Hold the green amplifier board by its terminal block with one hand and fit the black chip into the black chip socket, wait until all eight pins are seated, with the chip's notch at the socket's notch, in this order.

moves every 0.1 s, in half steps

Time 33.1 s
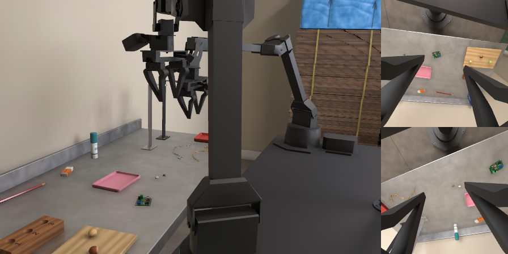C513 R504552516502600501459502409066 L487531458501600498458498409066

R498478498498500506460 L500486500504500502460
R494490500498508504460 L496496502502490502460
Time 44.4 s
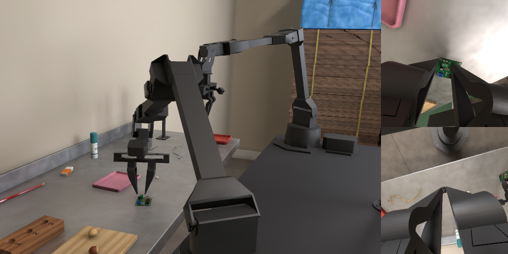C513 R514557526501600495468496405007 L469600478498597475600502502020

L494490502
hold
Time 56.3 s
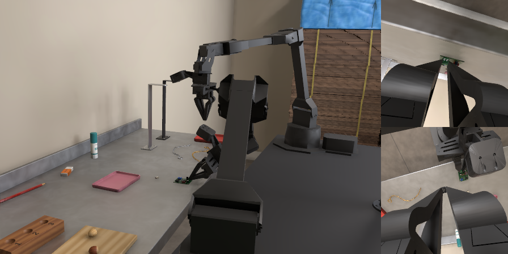C513 R513556526501600495468496405007 L503600513427561530465505406009

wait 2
L496450516510498498497
L496452516510500498497
L496452516510500498497
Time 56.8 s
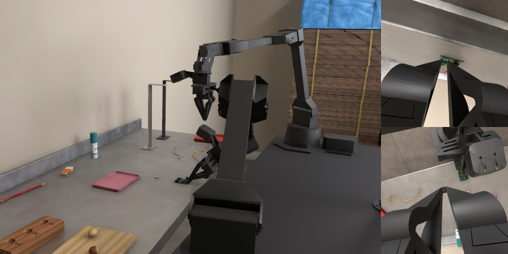C513 R513556526501600495468496405007 L503600512427561530466505406009

L496450516510500500497
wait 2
R482496502 L496466514
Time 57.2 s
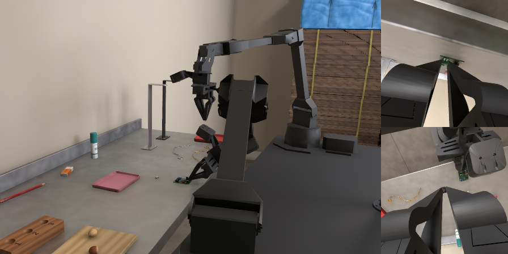C513 R513556526501600495468496405007 L503600513427561530466505406009

R468510508496498506500 L496480512506500500500
R450532515 L498484512
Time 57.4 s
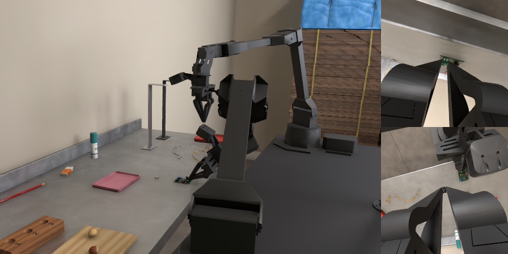C513 R512559526501600495469496405007 L503600513427561530466505406009

R432548523496498506500 L498486512
R416562529
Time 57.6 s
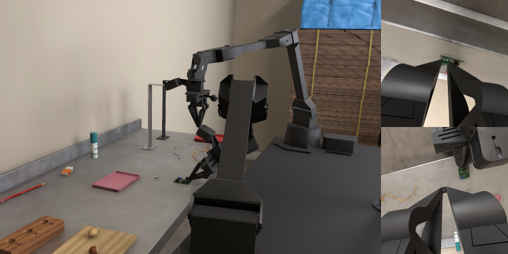C513 R507564528501600495469495405007 L503600513427561530465505406009

R406572529498498506500
R406582517
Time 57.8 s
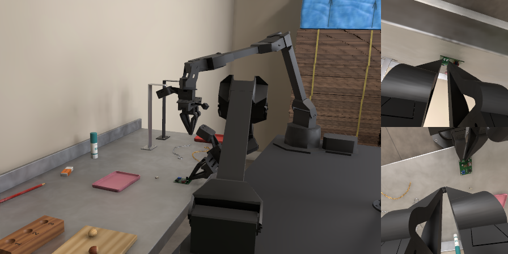C513 R500571531501600495470495405007 L503600513427561530465505406009

R412590497
R428590463
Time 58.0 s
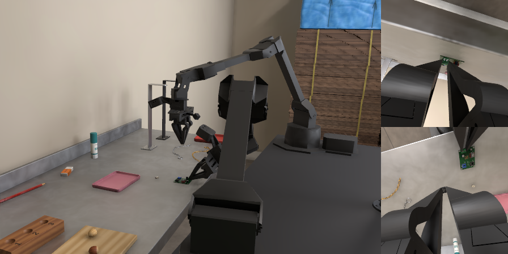C513 R494580531501600495469495405007 L503600513427561530465505406009

R449582435
R469566416
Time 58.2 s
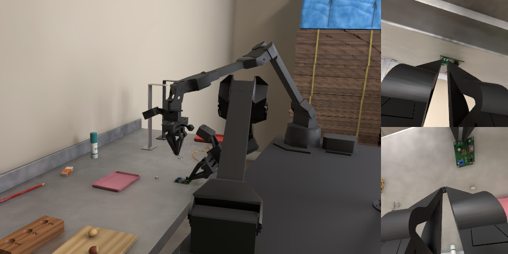C513 R491589527501600495469496405007 L503600513427561530465505406009

R487548404
R501526408
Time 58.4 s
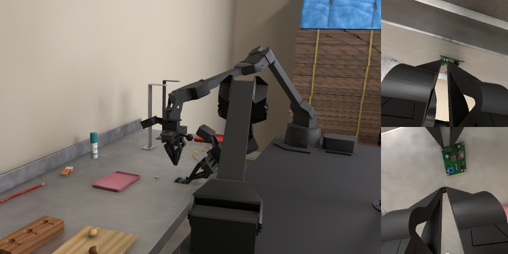C513 R491594520501600495469496405007 L503600513427561530465505406009

R507510422496498506500
R505496440
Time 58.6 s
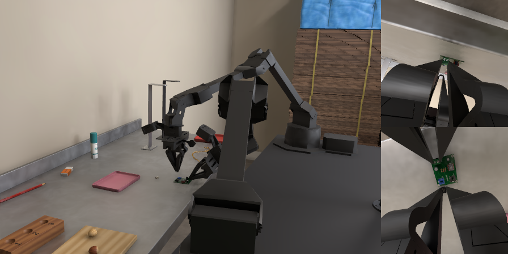C513 R492596515501600495470495405007 L503600513427561530465505406009

R501490454
R496484468
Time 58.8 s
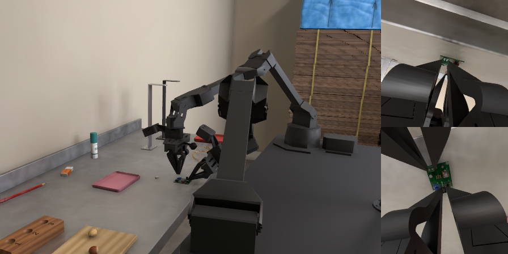C513 R493597512501600495470495405007 L503600513427561530465505406009

hold
hold
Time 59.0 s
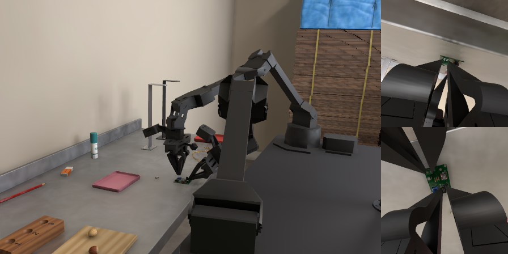C513 R494597511501600495470495405007 L503600513427561530465505406009

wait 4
R488482488498502504500
R488486488498504504500
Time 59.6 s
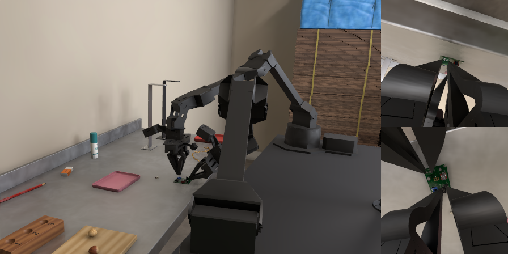C513 R493597511501600495470495405007 L503600513427561530465505406009

R486488490498504504500
R486490490498506504500
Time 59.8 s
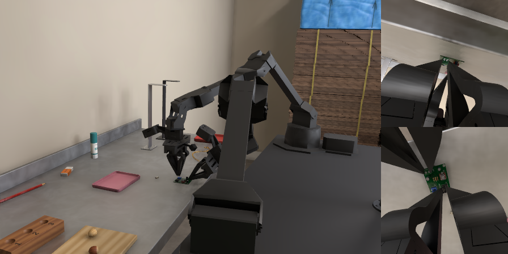C513 R493598511501600495469495405007 L503600513427561530465505406009

R486490490
R486490492
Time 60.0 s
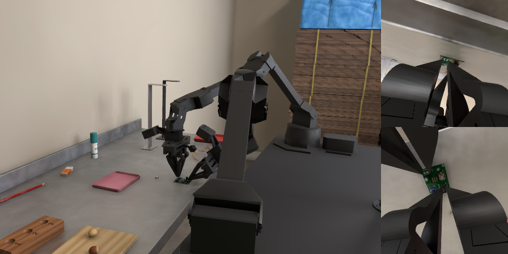C513 R493599511502600495467496406007 L503600513427561530465505406009

R488486492498504506500
hold
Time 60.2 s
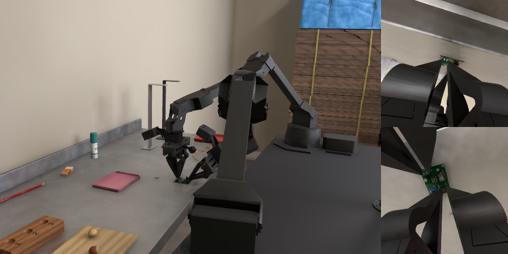C513 R493599511502600495467496406007 L503600513427561530465505406009

R488480492498502506500
hold
hold
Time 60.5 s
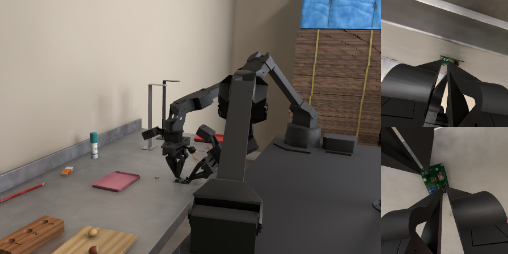C513 R493599511501600495466496406007 L503600513427561530465505406009

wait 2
R490484492
R488486492
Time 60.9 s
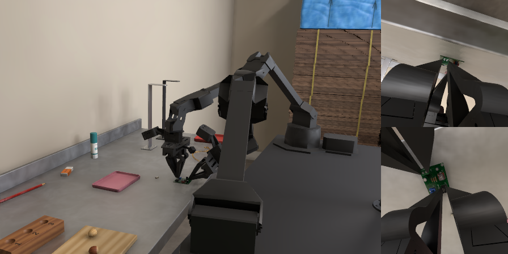C513 R493599511501600495466496406007 L503600513427561530465505406009

R488488492
R488488492
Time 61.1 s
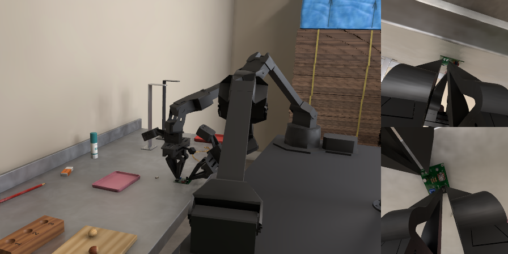C513 R493600511502600495466496406007 L503600513427561530465505406009

R488486492498500506500
hold
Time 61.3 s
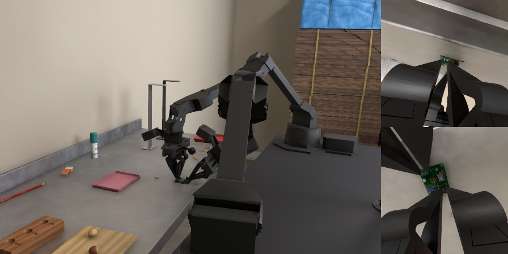C513 R493600511501600495466496406007 L503600513427561530465505406009

R488486492
hold
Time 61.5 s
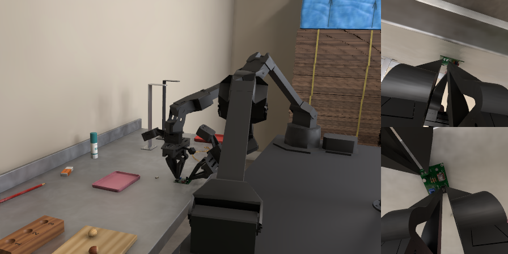C513 R493600511501600495466496406007 L503600513427561530465505406009

hold
hold
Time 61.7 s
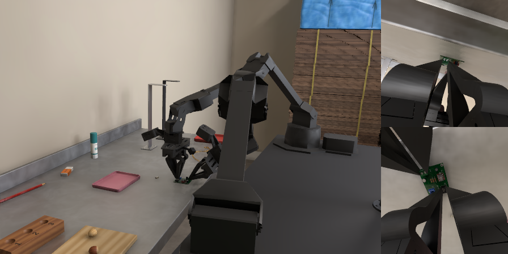C513 R493600511501600495466496406007 L503600513427561530465505406009

hold
hold
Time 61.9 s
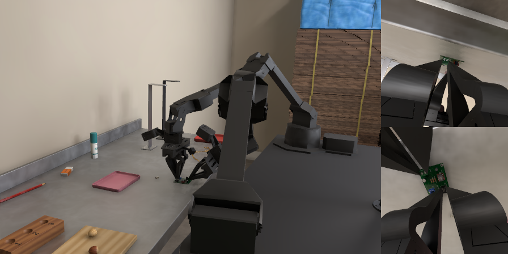C513 R493600511501600495466496406007 L503600513427561530465505406009

hold
hold
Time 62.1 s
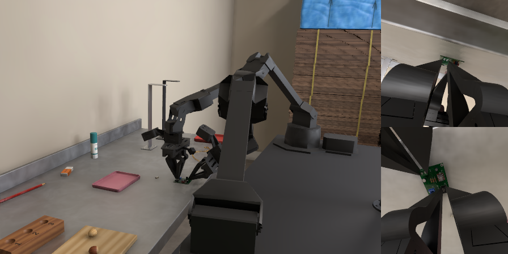C513 R492600511501600495466496406007 L503600513427561530465505406009

hold
hold
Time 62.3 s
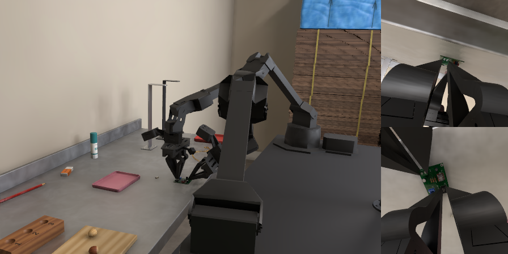C513 R492600511501600495466496406007 L503600513427561530465505406009

hold
R486486494
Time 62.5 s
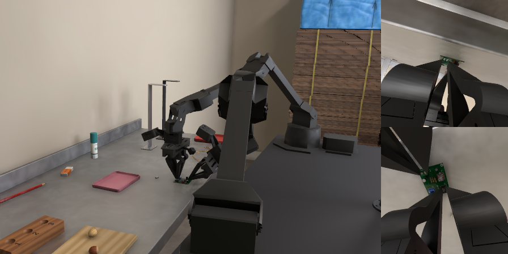C513 R492600511501600495466496406007 L503600513427561530465505406009

hold
R486486496500500506500
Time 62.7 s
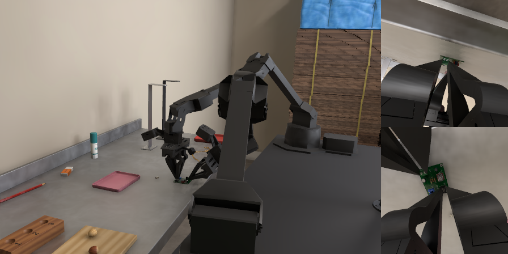C513 R492600511501600495466496406007 L502600513427561530466505406009

R486486496
hold
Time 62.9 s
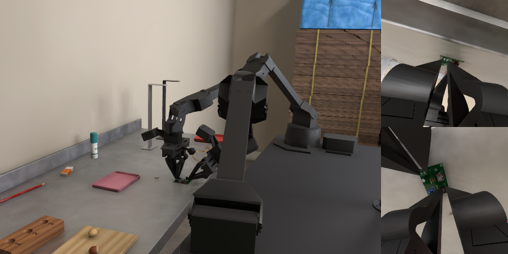C513 R492600511501600496467496406007 L502600513427561530466505406009

R486486496
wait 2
R486486496
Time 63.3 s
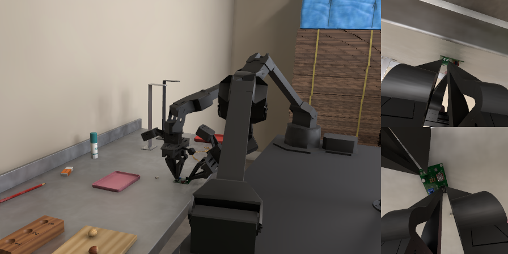C513 R492600511501600496467497406007 L502600513427561530466505406009

hold
hold
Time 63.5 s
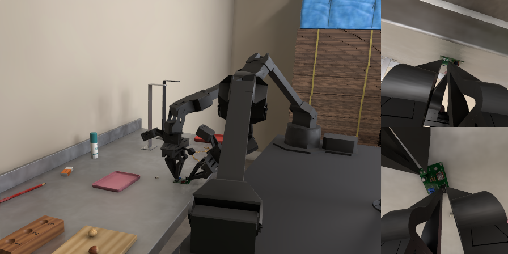C513 R492600511501600496467497406007 L502600513427561530466505406009

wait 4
R488482496498500506500
hold
hold
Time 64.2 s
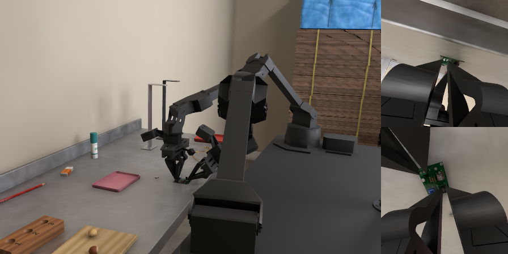C513 R492601511501600497467497406007 L502600513427561530466505406009

R490484498500500504500 L500484508506500498500
hold
hold
